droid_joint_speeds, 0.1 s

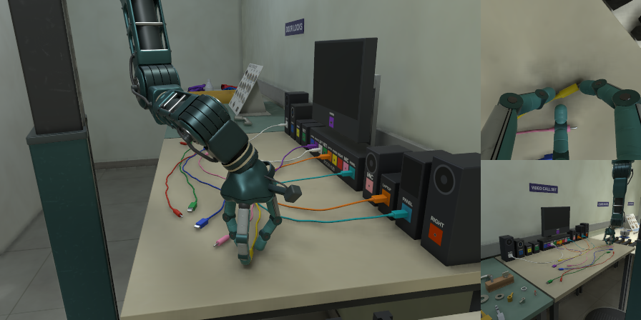R joints 85 12 79 38 -83 97, 180 -380 870, -2 -3 -100, -100 8 2, 33, tips 0 -18 153, 33 19 153, -15 9 153. Torso joints 824. Base. Camera -44 -892 1210, 36 88 -30, 92 -39 -3

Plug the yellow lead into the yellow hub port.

[0.00, 0.01, -0.07, 0.00, 0.05, -0.04, 0.78, 0.000, 0.000, 0.000, 0.000, 0.000, 0.000, 0.000, 0.000, 0.000, 0.000, 0.000, 0.000, 0.00]
